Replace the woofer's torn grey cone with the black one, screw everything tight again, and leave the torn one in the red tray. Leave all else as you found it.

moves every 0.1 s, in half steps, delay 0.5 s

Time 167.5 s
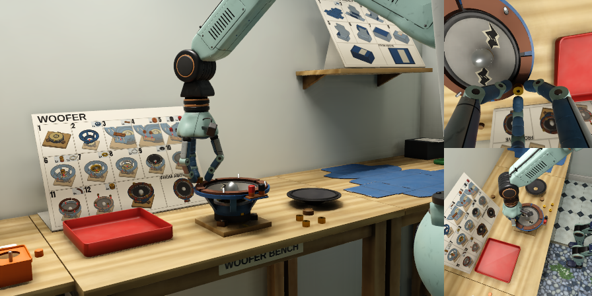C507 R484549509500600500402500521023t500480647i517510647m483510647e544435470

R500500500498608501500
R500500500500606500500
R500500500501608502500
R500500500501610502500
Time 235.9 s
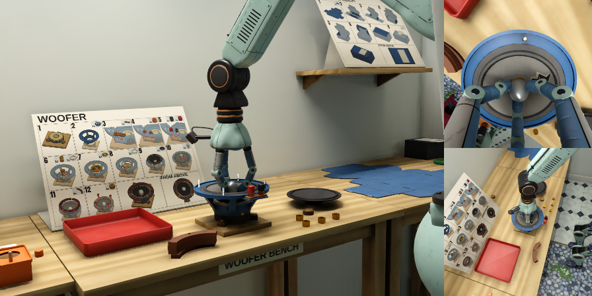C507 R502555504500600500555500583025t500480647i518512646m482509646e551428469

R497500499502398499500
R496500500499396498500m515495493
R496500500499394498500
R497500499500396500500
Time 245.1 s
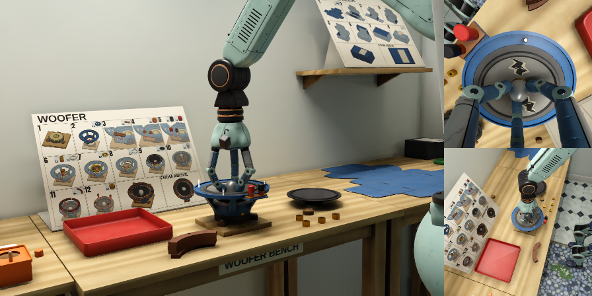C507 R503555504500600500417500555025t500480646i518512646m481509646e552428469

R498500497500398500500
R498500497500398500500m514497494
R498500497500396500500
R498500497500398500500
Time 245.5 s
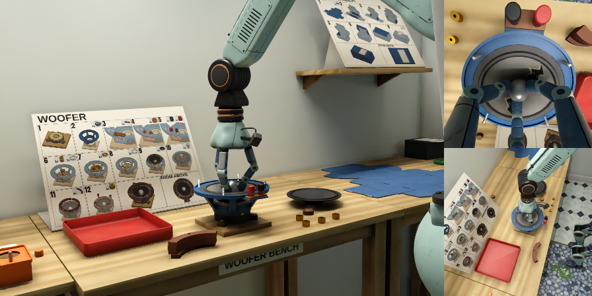C507 R503555504500600500402500480025t500480646i518511646m481509646e552428469

R500500496500398500500
R501500497500396500500
R501500497502396499500
R501500497502396499500
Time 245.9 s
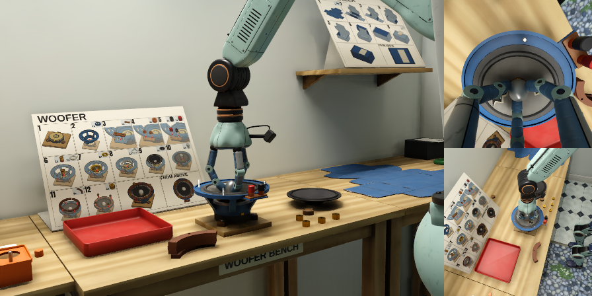C507 R502555504500600500445500416025t500479646i518511646m482509646e552428469

R501500497499404498500
R501500497499440498500
R501500497500480500500
hold
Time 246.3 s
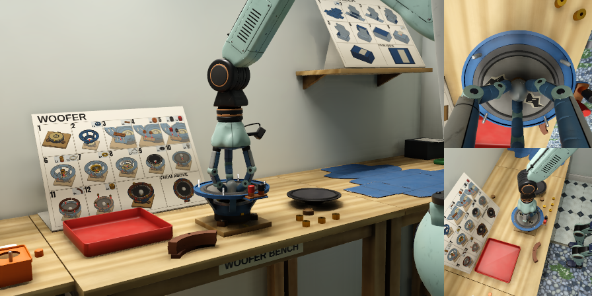C507 R502555504500600500520500402025t500480646i518511646m482509646e552428469

hold
R502500499t500505498i493496497m507499498
Rt500501500i499500500m500499500
Rt500498500i502501500m498501500
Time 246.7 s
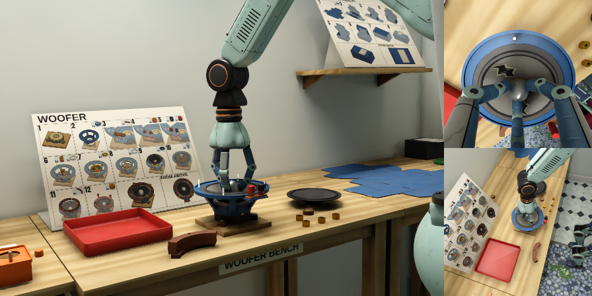C507 R502555504500600500570500428025t500480646i519511646m482509645e551428469

Rt500496500i504502500m497502500
Rt500496500m497503500
Rt500497500
Ri501501500
Rt500499500i501501500m498502500
R500500500500524500500t500499500
R500500500500568500500t500499500
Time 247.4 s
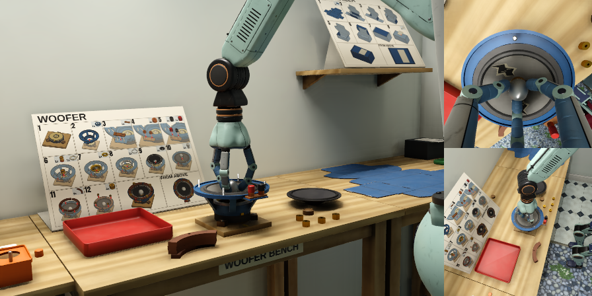C507 R502555504500600500569500428030t500477647i521512646m480510646e552428469

R500500500500598500500
R500500500500606500500
R500500500500606500500
R500500500501606502500
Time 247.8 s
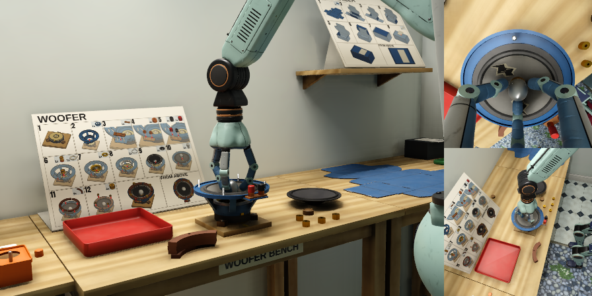C507 R502555504500600500568500426036t500474647i523513646m478512646e552428469

R500500500501606502500
R500500500498608501500
R500500500498606501500
R500500500500606500500
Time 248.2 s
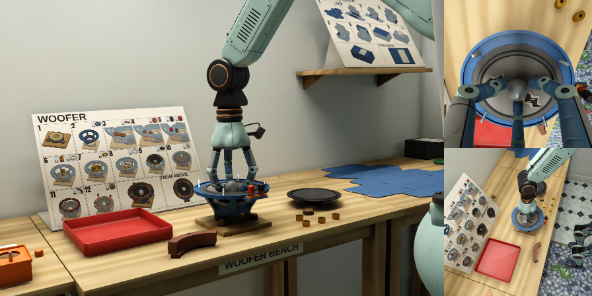C507 R502555504500600500502500400038t500473647i524514646m477513646e551428469

R500500500500608500500
R500500500500606500500
R500500500500608500500
R500500500500606500500
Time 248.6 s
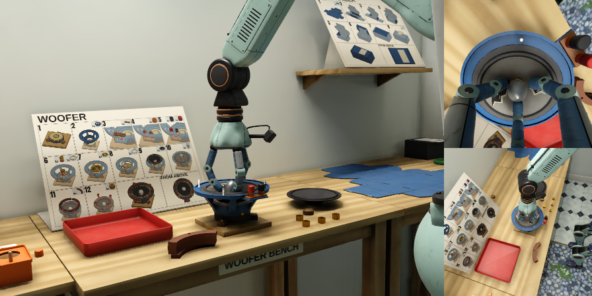C507 R502555504500600500428500430038t500473647i524514646m477513646e552428469

R500500500500606500500
R500500500499608503500
R500500500499608503500
R500500500500608500500
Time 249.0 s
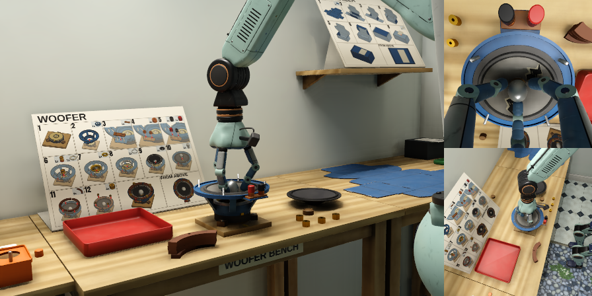C507 R502555504500600500400500504038t500473647i524514646m477513646e552428469

R500500500500608500500
R500500500500606500500
R500500500500606500500
R500500500500606500500
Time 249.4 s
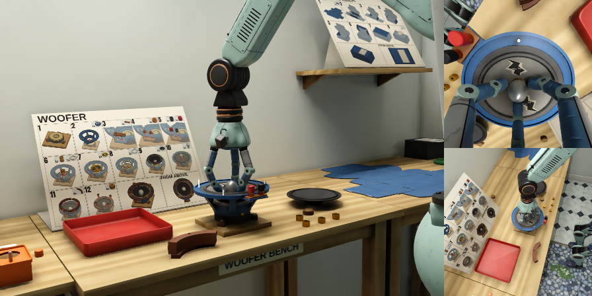C507 R502555504500600500434500575038t500473647i524514646m477513646e552428469

R500500500501608502500
R500500500501608502500
R500500500500606500500
R500500500500606500500
